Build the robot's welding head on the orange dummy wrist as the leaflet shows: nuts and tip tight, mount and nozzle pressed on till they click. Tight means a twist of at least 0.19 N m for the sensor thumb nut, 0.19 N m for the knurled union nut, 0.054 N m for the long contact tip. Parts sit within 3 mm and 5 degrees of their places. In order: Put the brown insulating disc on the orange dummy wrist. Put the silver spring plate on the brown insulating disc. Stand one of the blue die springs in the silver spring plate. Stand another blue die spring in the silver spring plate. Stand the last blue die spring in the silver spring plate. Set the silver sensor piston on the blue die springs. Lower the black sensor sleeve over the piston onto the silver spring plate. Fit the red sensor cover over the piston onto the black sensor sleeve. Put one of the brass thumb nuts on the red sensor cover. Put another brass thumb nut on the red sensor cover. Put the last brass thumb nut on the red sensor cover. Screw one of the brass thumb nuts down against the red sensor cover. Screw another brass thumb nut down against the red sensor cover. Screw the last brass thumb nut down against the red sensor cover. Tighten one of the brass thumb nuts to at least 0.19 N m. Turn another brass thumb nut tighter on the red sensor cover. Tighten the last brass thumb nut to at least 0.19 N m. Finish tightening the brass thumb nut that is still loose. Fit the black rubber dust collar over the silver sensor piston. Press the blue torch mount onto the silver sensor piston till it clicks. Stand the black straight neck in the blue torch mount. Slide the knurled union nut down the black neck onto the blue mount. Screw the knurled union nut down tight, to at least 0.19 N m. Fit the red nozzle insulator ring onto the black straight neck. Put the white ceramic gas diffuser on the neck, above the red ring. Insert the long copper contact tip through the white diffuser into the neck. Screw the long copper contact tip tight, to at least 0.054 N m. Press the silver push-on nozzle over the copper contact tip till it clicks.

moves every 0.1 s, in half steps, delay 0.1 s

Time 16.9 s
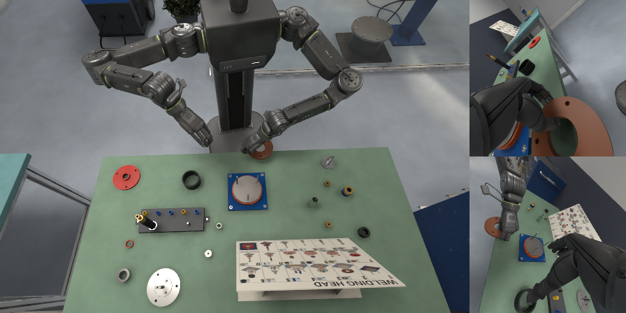C563 R465669360500600500583500444081t513490603i518589604m503590605r489590602l476588586e383640410 L509722375500600500596500530028t512482604i520442605m505442605r491464547l481464543e599667410

L365504577498522501500e398526453
L368504574498522501500
L389502564498518501500
L414502551500514500500
L447500533
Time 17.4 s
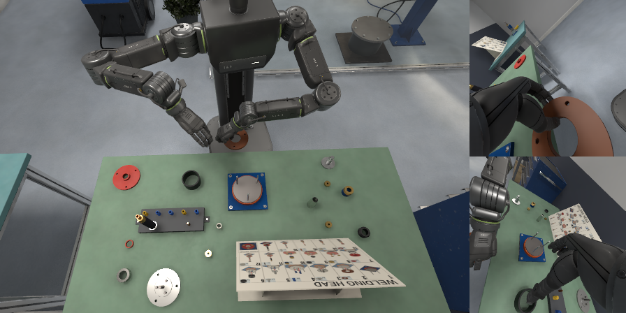C563 R465669360500600500583500444081t513490603i518589604m503590605r489590602l476588586e383640410 L483724389501600500599499515028t512482604i520442605m505442605r491464547l481464543e579672401

hold
L489498509500502503500
L498498504
hold
hold
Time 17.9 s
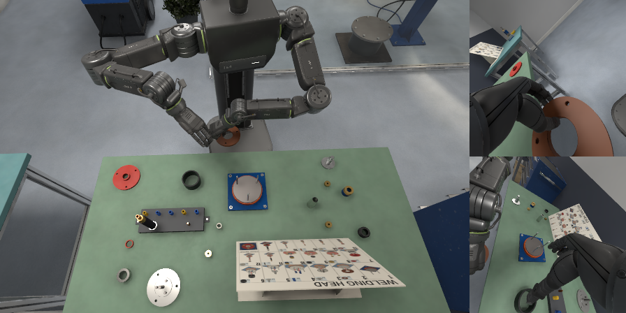C563 R465669360500600500583500444081t513490603i518589604m503590605r489590602l476588586e383640410 L476724393500600500599500511028t512482604i520442605m505442605r491464547l481464543e573674400

hold
hold
hold
L504498502
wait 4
R503496503 L501494502
R503486503e502490496 L501484502e497482497
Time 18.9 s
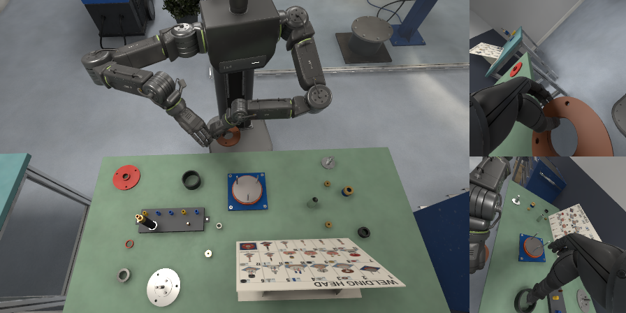C563 R465669360500600500583500444081t513490603i518589604m503590605r489590602l476588586e383640410 L476724393500600500599500511028t512482604i520442605m505442605r491464547l481464543e574674400

R503470503e500474497 L501470502e497466497
R501452502e502458496 L500452503e497452497
R501438504e502448496 L500440503e497444497
R501434504e502446496 L501434502e497442497
R503440503e502446496 L501440502e499444498
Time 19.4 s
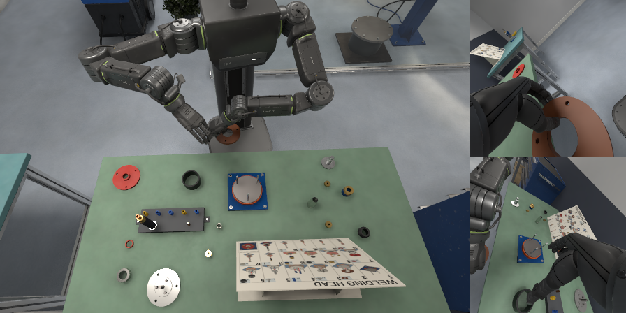C563 R465662360500600500583500444081t513490603i518589604m503590605r489590602l476588586e383634410 L476717393500600500599500511028t512482604i520442605m505442605r491464547l481464543e573668400

R501444502e502446499 L503444503e499446498
R501450502e502450499 L503448503e497448500
R501446502e502448499 L503446503e497446500
R503444503e502446499 L501442502e497444500
R503442503e502444499 L501442502e497444500
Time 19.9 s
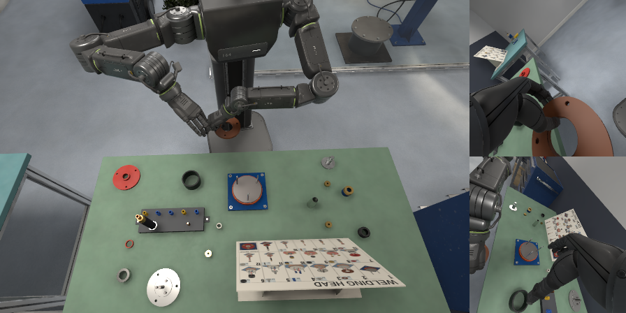C563 R465651360500600500583500444081t513490603i518589604m503590605r489590602l476588586e383624410 L476706393500600500599500511028t512482604i520442605m505442605r491464547l481464543e574657400

R503444503e502444499 L501444502e497444500
R501444502e500444500 L501446502e497444500
R500452503e500446500 L501452502e496448501
R500466503e498458501 L503466503e496460501
L501480504e496478501
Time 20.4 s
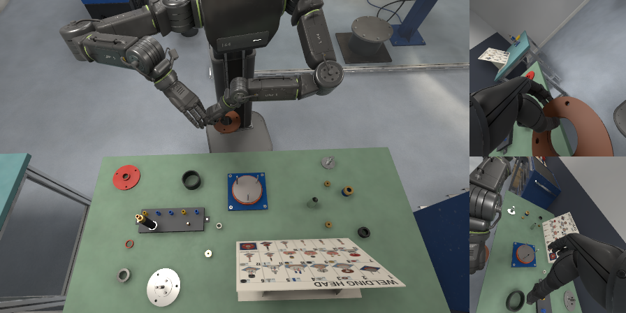C563 R465640360500600500583500444081t513490603i518589604m503590605r489590602l476588586e383613410 L476696393500600500599500511028t512482604i520442605m505442605r491464547l481464543e574646400

R503492503
hold
hold
Lt502485497i499508498r500499500
hold
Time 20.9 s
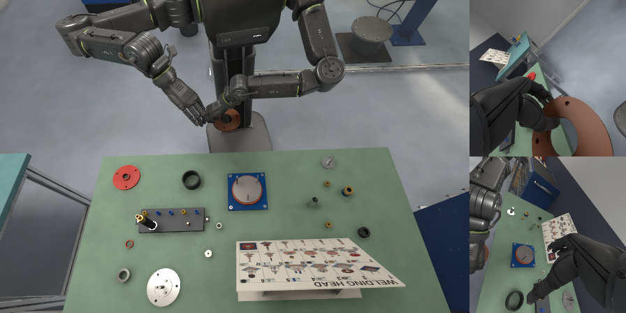C563 R465638360500600500583500444081t513490603i518589604m503590605r489590602l476588586e383610410 L476693393500600500599500511028t512482604i520442605m505442605r491464547l481464543e573644400

hold
B502500501
L501498502 B509498504
B519496508
L502500496502500499500 B529495511
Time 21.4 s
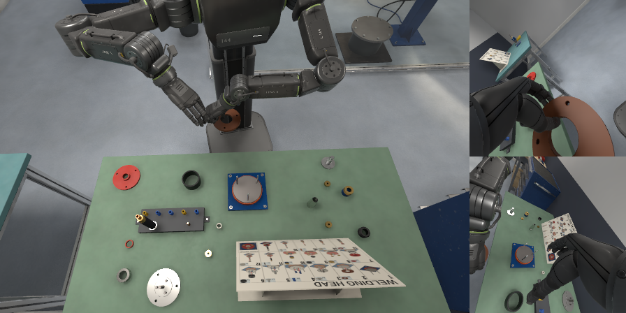C563 R466638359500600500583500445081t513490603i518589604m503590605r489590602l476588586e384610408 L476693392500600499599500512028t513483605i520443605m505442605r491464547l481464543e574643399

B538494515
B546492518
B551491520
B553491521
B555491522
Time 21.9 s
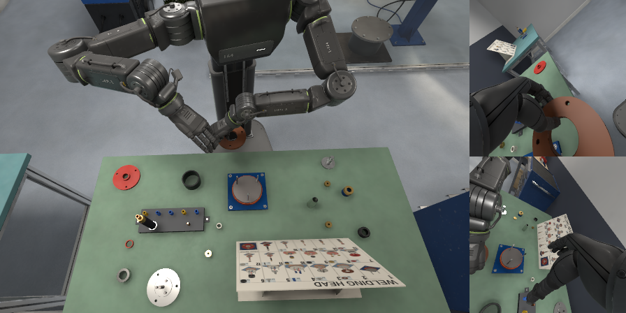C563 R473638334500600500586500450081t513490603i518589604m503590605r489590602l476588586e389610379 L482693369500600500598500518028t513483605i520443605m505443605r491464547l481464543e579643382

B554491521
B552492520
B547493519
B541493516
B533494513
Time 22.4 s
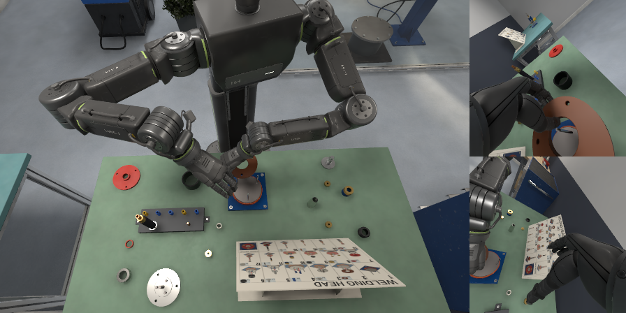C563 R486639304500600500590500457081t513490603i518589604m503590605r489590602l476588586e398610342 L492694338500600500597500525028t513483605i520443605m505443605r491464547l481464543e588643359

B524496510
Lt500485497 B514498506
hold
hold
hold
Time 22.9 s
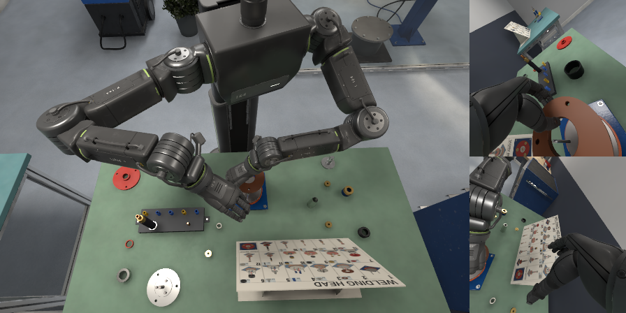C563 R492639292500600500591500460081t513490603i518589604m503590605r489590602l476588586e402610328 L497693327500600500596500528028t512483605i520443605m505442605r491464547l481464543e592643351

hold
hold
hold
hold
hold
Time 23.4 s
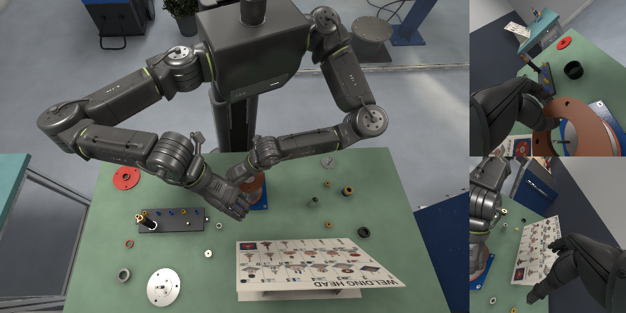C563 R492639292500600500591500459081t513490603i518589604m503590605r489590602l476588586e403610328 L497693327500600500596500528028t512483605i520443605m505442605r491464547l481464543e592643351

hold
hold
hold
L503510497
L505522496498498501500
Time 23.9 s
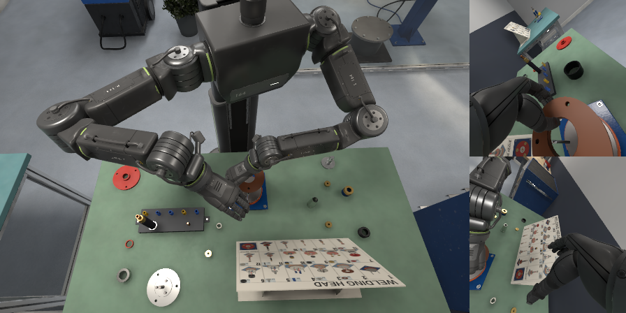C563 R492638293500600500591500459081t513490603i518589604m503590605r489590602l476588586e403610328 L497693328500600500596500528028t512483605i520443605m505442605r491464547l481464543e592643351

L505536496
L504540499
L503530500
hold
L500506503
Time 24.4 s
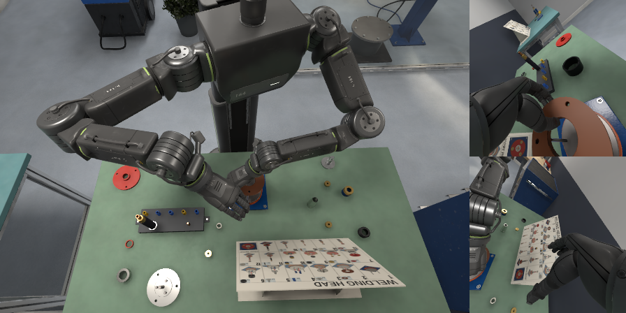C563 R492638293500600500591500459081t513490603i518589604m503590605r489590602l476588586e403610328 L497700326499600500596501529028t512483605i520443605m505442605r491464547l481464543e591647353

hold
hold
hold
L497502503502498496500
L494508502502496493500
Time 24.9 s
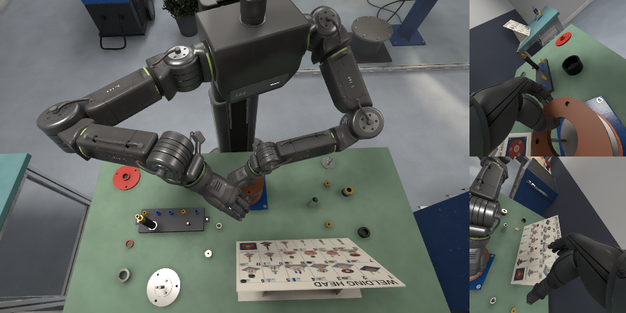C563 R492638293500600500591500459081t513490603i518589604m503590605r489590602l476588586e403610328 L497701326499600500596501529028t512483605i520443605m505442605r491464547l481464543e591647353

L494512502501496492500
L495514504
L498516504t502484497
L501516504
hold
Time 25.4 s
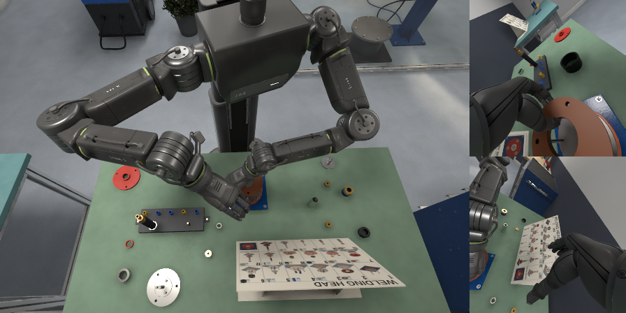C563 R492638293500600500591500459081t513490603i518589604m503590605r489590602l476588586e403610328 L496703327503600500595497531028t512483605i520443605m505442605r491464547l481464543e589648352

L501506502
hold
hold
hold
L500518503
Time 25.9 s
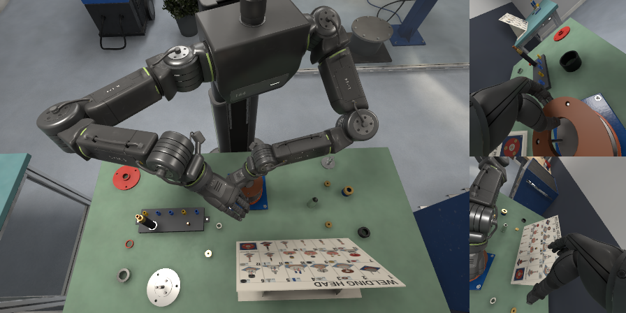C563 R492638293500600500591500459081t513490603i518589604m503590605r489590602l476588586e403610328 L496705327503600500595497531028t513483605i520443605m505442605r491464547l481464543e588649352

L500538503
L500556503
L501564504500500500500
L501568504
L501564502
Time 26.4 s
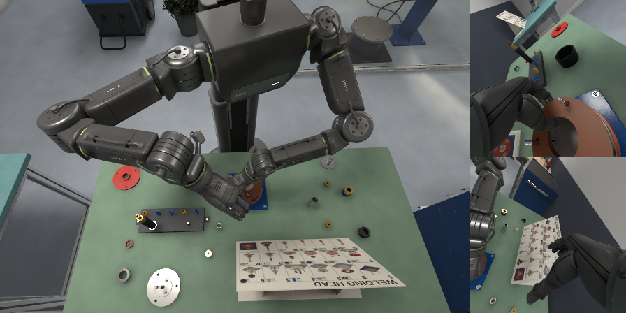C563 R492638293500600500591500459081t513490603i518589604m503590605r489590602l476588586e403610328 L496714327503600501595497531028t513483605i520443605m505443605r491464547l481464543e587653354

L501552502
L503538503
L503522503
hold
L500504503
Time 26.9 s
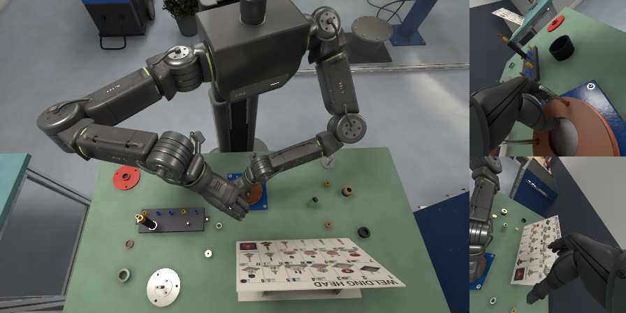C563 R492638293500600500591500459081t513490603i518589604m503590605r489590602l476588586e403610328 L496723327503600500595497531028t513483605i520443605m505443605r491464547l481464543e585657356

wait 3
Lt501492498i500503499m500503499
Lt500499500i500500501m500500501
Lt500501500i500499500m500499500
Lt500501500i500498500m500498500
Lt500502500i500498500m500498500
Lt500503500i500497500m500497500
Lt501507500i500491500m500492500r500501503l500502502
Ll500501502
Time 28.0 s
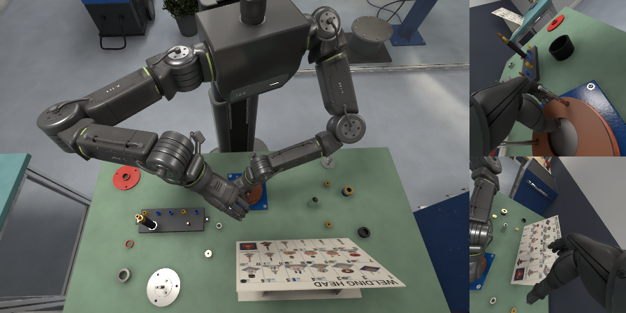C563 R492638293500600500591500459081t513490603i518589604m503590605r489590602l476588586e403610328 L496723327504600500595497531033t512486605i520440606m505440605r491464547l481464543e585657356

Lt501506499r500502506l500501503
Lm500498500r500500503
Lr500500503l501502503
Lt500499500r500500502l501501503
Lt500498501l501501503
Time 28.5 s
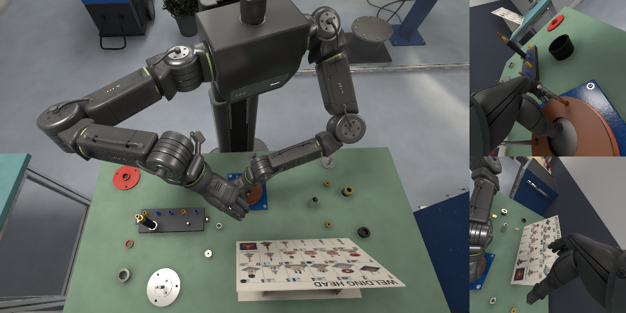C563 R492638293500600500591500459081t513490603i518589604m503590605r489590602l476588586e403610328 L496723327504600501595496531047t513492604i520432605m505433605r491465552l481466547e585657357

Lt500497501r500500502
Lr500500501
Lt499497500l500500501
Lt499497500r500501501
Rm500499500 Lt499497500
Ri499500500m500487500r500493501l500499501
Ri497500500m500460488r500468497l501483506 Lt500497500
Ri496500500m501454471r501447476l505456499
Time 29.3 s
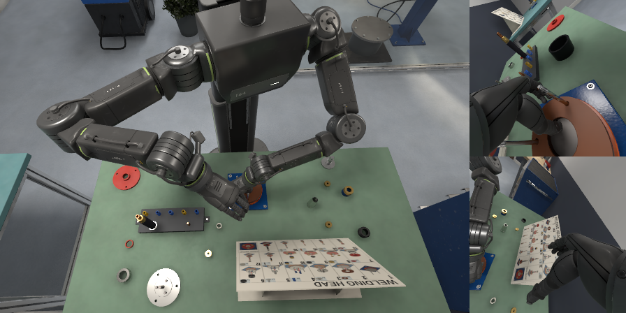C563 R492638293500600500591500459081t513490603i517589604m503581605r489585603l476587586e403610328 L496723327504600501595496531045t512490605i520432605m505433605r491466556l482468550e585657356

Ri496500500m502465461r502455458l506448476
Rm502485470r501477461l504465460
Rr501496479l501489469
Rm500499495l500501486
Rr500500498l500500496 Lt500497499
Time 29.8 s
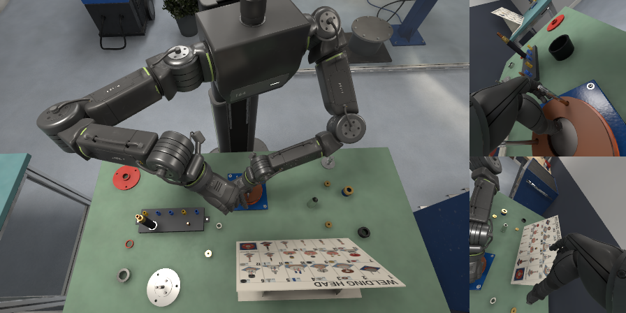C563 R492638293500600500591500459060t513489603i513588604m505537564r491533559l482532554e403610328 L496723327504600501595496531045t513490605i520432605m505433605r491466556l482468550e585657356

R493508495500508500500t500505501i500494501m500500499r500500497l500500497 L501488502
R478524484500522500500t500511501i500489501r500500497 L500464503
R458546467500542500500t500512501i500488500 L507434502t500501500e520464483
R440568452500564500500t500513500 L518406503500498500500
R425584438500578500500t500512500i500492499 L544390505500496500500
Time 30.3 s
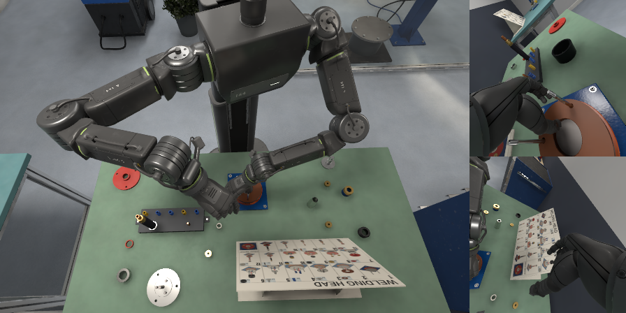C563 R488643289500600500585500447042t513501605i513575606m505537563r492533556l482533550e401611330 L497717326503600500595497531042t513487604i520432605m505433605r491466556l482468550e586656356

R416596430498588501500t500512500i500489500 L577384507501492502500
R412600426498592501500t500512500i500487500 L606384509501490502500
R412600426498594501500t500510500i500488500 L625390510501488502500
R409602425498594501500t500508500i500495500 L640400511501488502500
R408602424497596503500t500502500i500496500 L649416514500486500500
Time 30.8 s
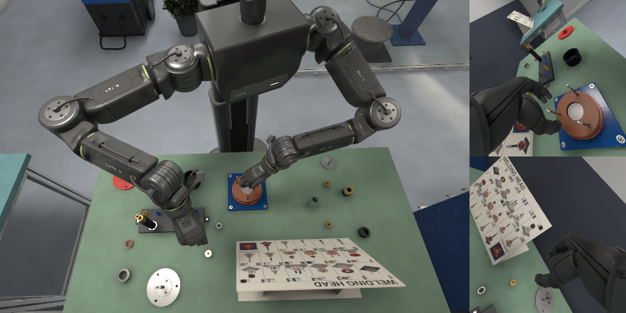C563 R471662275501600501541501409017t513518605i513559605m505537562r492533556l482533550e397614335 L514695327502600500593498537043t513488604i520432605m505433605r491466556l482468550e603643358

R406604425497596503500t500503500 L658434514500486500500
R408602424497596503500t500506498i501492498m500500499r500500499l501500499 L665456513500486500500e607438614
R408602424497594503500t500502500i500499500m499500500l501500500 L669472512501486502500
R408602424497594503500t500506499i500494499m500500499e545532448 L673486514501484502500
R408602424497596503500t501513497i502488497m500500498r500500498l500500498e555534442 L673492514501484502500
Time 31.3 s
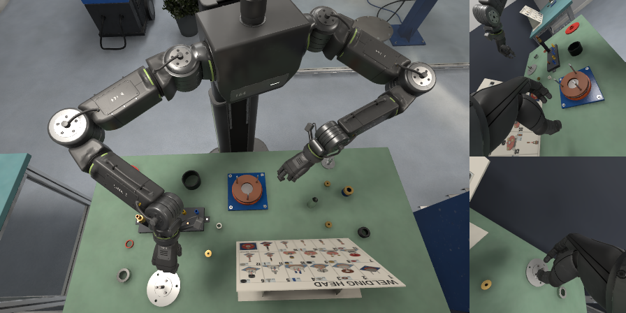C563 R453683259501600502478502403010t513523604i513554605m505537562r492533555l482533550e401619331 L545684329502600500589498546043t513488604i520432605m505433605r491466556l482468550e625631377

R408602424497596503500t500498501i500503501m500500501r500500501l500500501e564542439 L675498515501484502500
R413604427497592503500r500500501l500500501e574548439 L673498514498484501500
R420608435497584503500i498509502l500500501e582556439 L673500514498484501500
R437604449497566503500 L656500513498486501500
R461594470497542503500t500499500 L632500512500488500500
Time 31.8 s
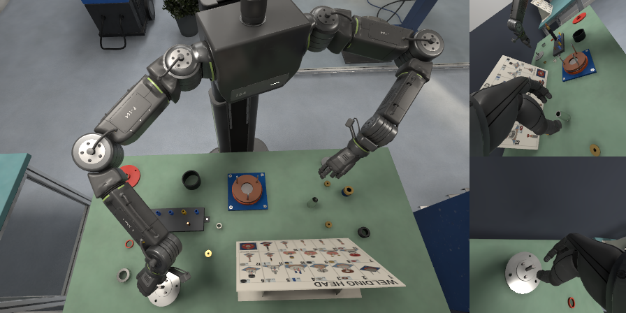C563 R436704245501600501426502433011t513523605i513556605m505537563r492533556l482533550e412627319 L579684331500600500584500555043t513488604i520432605m505433605r491466556l482468550e636624403

R481572487 L594498508500492500500
R493544498 L556498507
hold
hold
L501500502
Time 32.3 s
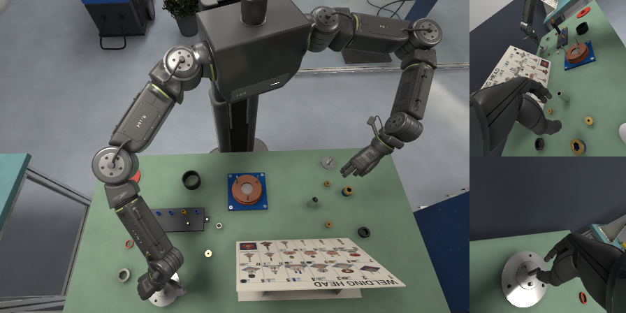C563 R432715242500600500417500444012t513522605i513556605m505537563r492533556l482533550e421634315 L594684332500600500581500558043t513488604i520432605m505433605r491466556l482468550e637622412

hold
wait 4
L497500503
hold
hold
hold
